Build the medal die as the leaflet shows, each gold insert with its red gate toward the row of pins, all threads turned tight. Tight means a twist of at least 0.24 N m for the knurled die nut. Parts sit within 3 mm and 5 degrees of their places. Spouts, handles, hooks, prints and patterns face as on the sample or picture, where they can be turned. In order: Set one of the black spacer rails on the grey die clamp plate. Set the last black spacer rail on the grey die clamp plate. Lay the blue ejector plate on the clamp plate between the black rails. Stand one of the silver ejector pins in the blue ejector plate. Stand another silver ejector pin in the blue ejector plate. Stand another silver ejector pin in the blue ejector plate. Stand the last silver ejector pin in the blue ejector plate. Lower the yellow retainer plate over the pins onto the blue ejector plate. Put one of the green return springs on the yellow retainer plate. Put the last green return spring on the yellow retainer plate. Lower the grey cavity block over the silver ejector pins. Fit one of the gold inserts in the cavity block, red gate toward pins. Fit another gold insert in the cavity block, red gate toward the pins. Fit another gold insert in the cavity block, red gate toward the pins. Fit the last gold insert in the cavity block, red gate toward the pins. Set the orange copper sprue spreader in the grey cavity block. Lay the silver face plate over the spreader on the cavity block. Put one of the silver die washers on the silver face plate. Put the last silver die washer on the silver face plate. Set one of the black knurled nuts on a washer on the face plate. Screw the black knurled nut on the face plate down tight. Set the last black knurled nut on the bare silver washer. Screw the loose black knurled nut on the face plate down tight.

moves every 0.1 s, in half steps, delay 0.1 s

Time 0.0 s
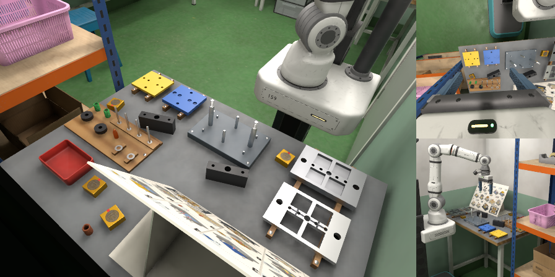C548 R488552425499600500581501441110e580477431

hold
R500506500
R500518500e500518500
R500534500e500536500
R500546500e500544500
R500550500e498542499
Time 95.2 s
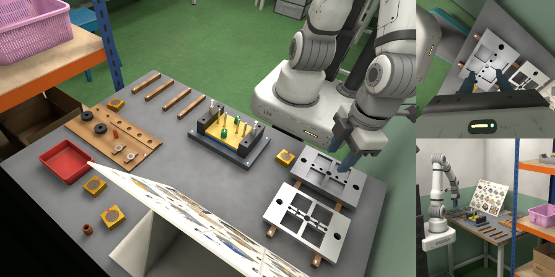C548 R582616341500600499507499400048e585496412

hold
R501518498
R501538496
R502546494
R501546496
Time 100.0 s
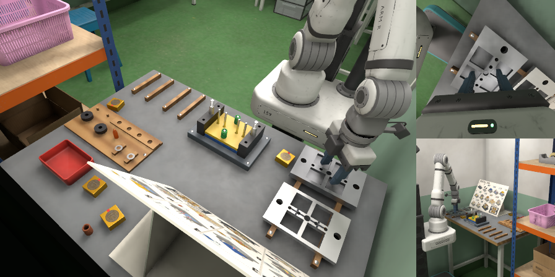C548 R582628340500600499509499400048e585498402

R500504500
hold
R499498502500500500460
R500500500500500500460
R500500500500500500460
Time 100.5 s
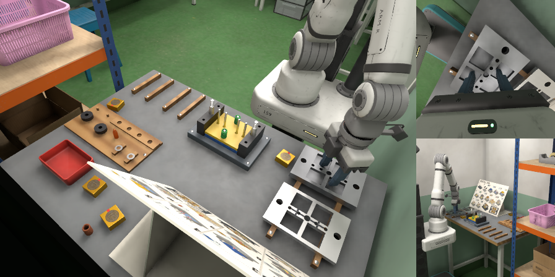C548 R582629340500600499509499400047e585499401

R500500500500500500460
R499500502500500500490
R499500502500500500490
R499500502500500500490
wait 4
R499496502
R499492502
R499490502
R499486502
R500484500
R501482498
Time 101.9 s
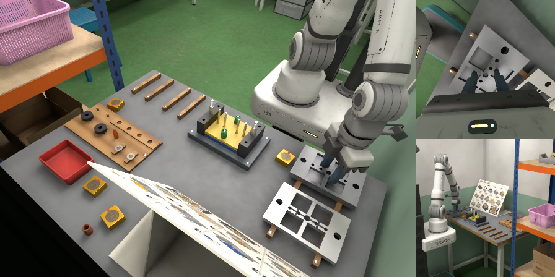C548 R582629340500600499508499400038e585499401

R501482498
hold
hold
R500480500
hold
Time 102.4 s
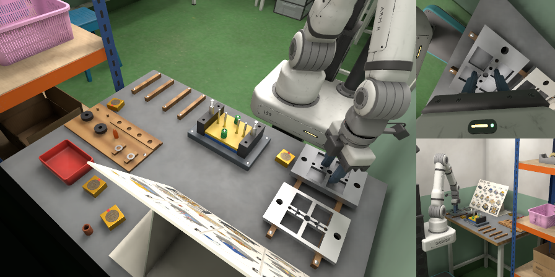C548 R582628340500600499508499400038e585499402

hold
R501486502
R501480502
R499472502
R500468500
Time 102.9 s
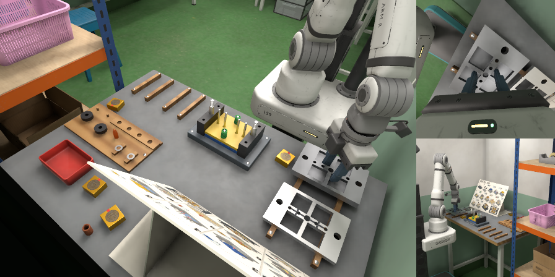C548 R582626340500600499508499400038e585498404

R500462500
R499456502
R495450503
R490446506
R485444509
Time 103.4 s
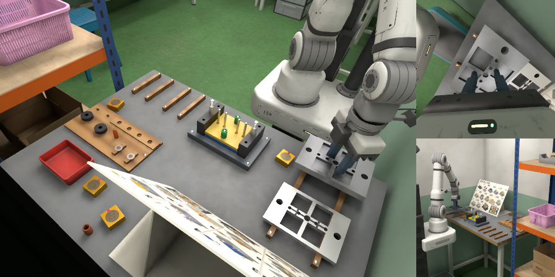C548 R582617340500600499508499400038e585496410

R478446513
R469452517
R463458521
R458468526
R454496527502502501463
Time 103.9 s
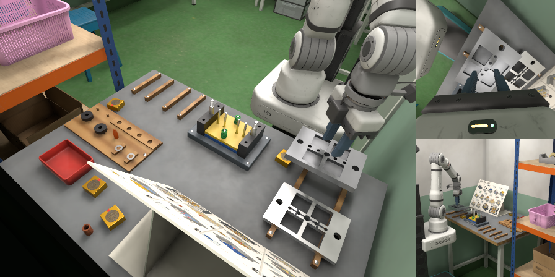C548 R575605344500600499508499400036e585494422

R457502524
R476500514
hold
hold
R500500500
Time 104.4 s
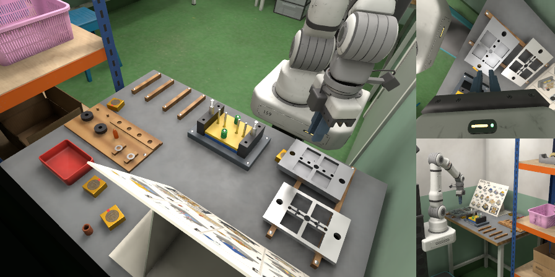C548 R567604349500600499508499400009e584494425

R500498500500500500540
R505496497500500500540
R512498493500502500540
R526518488502504501540
R538544481501504502536
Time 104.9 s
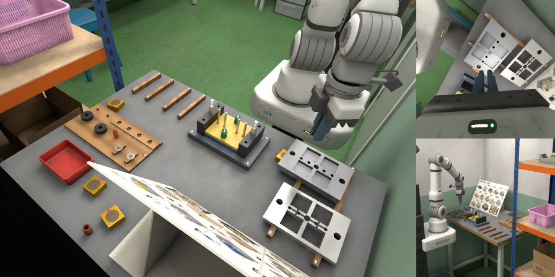C548 R568604348500600499507499400012e584494425

R536560481501504502500
R526562488500506500500
R512554495
R504542499
R502524501
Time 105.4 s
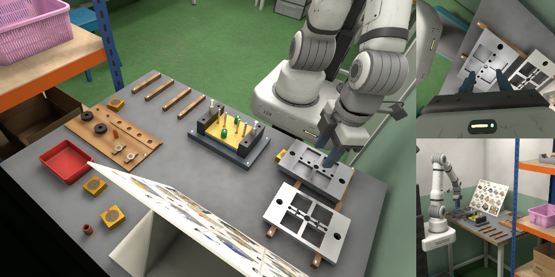C548 R575618344499600501503501400048e584496412

R500512500
hold
hold
hold
hold
R499504502
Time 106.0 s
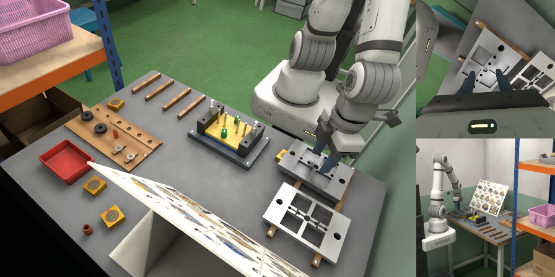C548 R575622344499600500503500400048e584497409

R499508502
R500510500
R500510500
R500512500
R500512500
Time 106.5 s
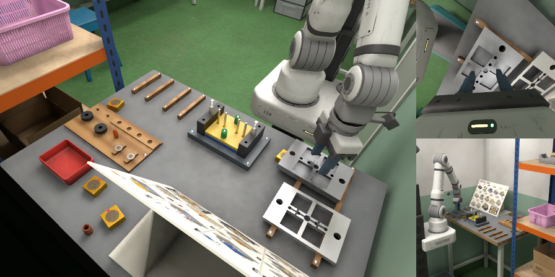C548 R575624344499600500503500400048e583497408

R500510500
R500510500
R500510500
R500510500
R499510502
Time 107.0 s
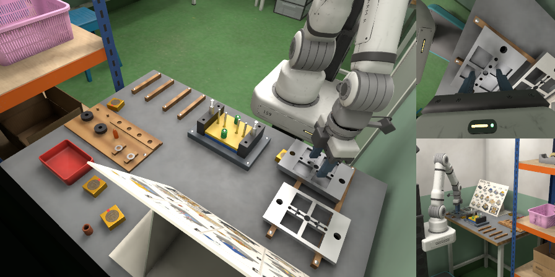C548 R575627344499600500503500400048e583498405

R499510502
R500508500
hold
hold
hold
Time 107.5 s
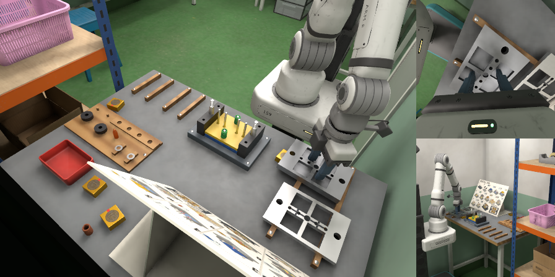C548 R575629345499600500503500400048e583498403

R500498500500500500460
R500498500500500500460
R500500500500500500460
R500500500500500500460
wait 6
R500498500
R500494500
R500490500
R500484500
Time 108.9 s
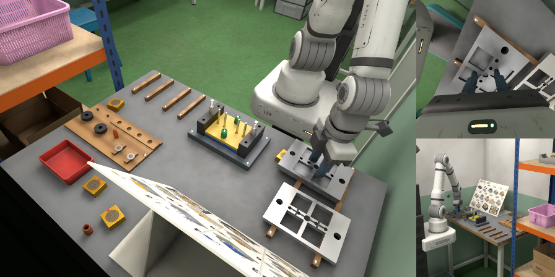C548 R575629344499600500503500400038e583498404

R500480500
R500476500
R500476500
R498466501
R498468501
